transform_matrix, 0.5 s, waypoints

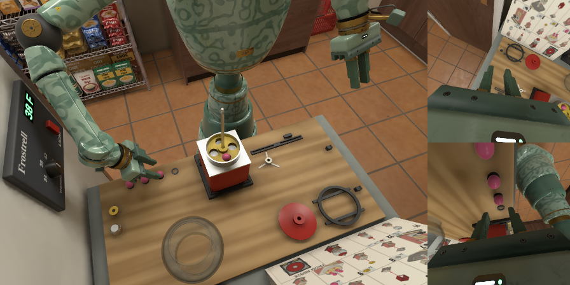R 361 -393 74, 0 50 -86, -100 -1 -1, 42. L 451 167 321, 55 13 -82, 22 -97 0, 24. Base. Camera 787 -321 792, -53 16 -84, 34 94 -4
right matrix: 0.016 -1.000 0.000 0.361 -0.865 -0.014 0.502 -0.393 -0.502 -0.008 -0.865 0.074; gripper: 0.042
left matrix: 0.803 0.223 0.552 0.451 0.182 -0.975 0.130 0.167 0.567 -0.004 -0.824 0.321; gripper: 0.024
base: 0.000 0.000 0.000

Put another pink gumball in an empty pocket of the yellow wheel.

right matrix: -0.016 -1.000 0.015 0.359 -0.865 0.022 0.502 -0.398 -0.502 -0.005 -0.865 0.070
left matrix: 0.804 0.224 0.552 0.452 0.182 -0.975 0.130 0.167 0.567 -0.004 -0.824 0.321
